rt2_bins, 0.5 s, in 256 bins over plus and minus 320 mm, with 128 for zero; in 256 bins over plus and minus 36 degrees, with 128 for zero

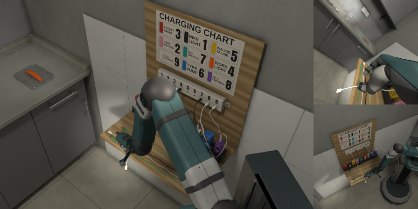R 252 -536 932, -1 -24 -97, 42 -88 21, 14, tips 15 26 124, 15 68 125, 7 44 74. Base. Camera 278 349 1989, -14 -73 -67, -98 19 0

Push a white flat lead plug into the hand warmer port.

0 144 128 104 124 171 182 216 128 128 128 128 128 128 128 128 128 128 128 128
